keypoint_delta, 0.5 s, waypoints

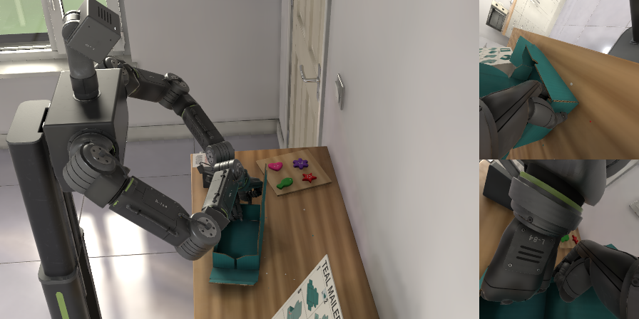R 8 1319 1523, 13 99 -8, 50 0 86, 0, tips 18 37 68, 15 38 104, 5 36 63, -8 34 56, -18 32 50. L -52 1375 1533, 26 95 19, 3 -20 98, 4, tips 14 -36 103, 18 -52 105, 3 -53 104, -10 -53 101, -23 -74 92. Base. Camera 1397, -1 60 80, 100 2 0

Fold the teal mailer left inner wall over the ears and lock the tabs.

R500519498500499500500499500t500500500i500502501m500500501r500500500l500500500 L501502500499500496499498505t504472483i499519492m501506497r500505498l500500500 B500500500
